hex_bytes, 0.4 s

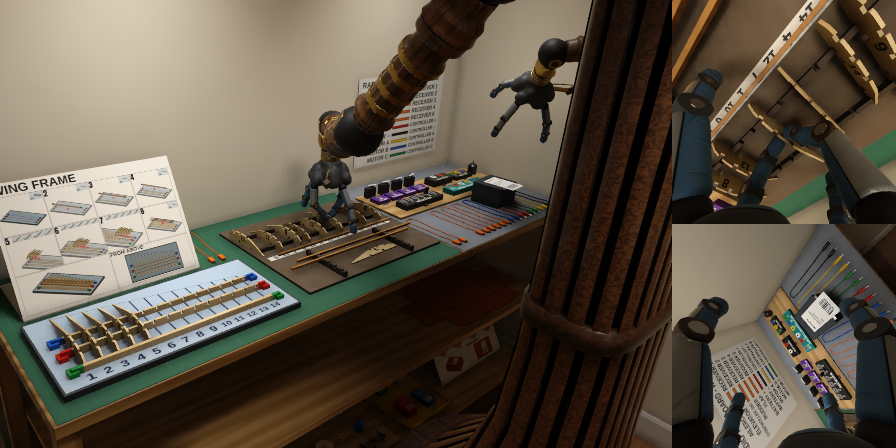R 609 391 1829, -2 77 64, -75 41 -51, 195, tips 0 -110 179, 109 0 179, 0 109 179, -109 0 179. L 11 680 1612, 0 100 2, -76 2 -65, 3, tips 0 11 177, 117 0 177, 0 -11 177, -117 0 177. Base. Camera 1483, 2 40 92, 100 -5 0

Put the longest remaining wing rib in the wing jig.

80080080080080080000080080080080080080080080080080080080080B8007DC800800800F2680081580D8F180077C8007E780D727800783800800800
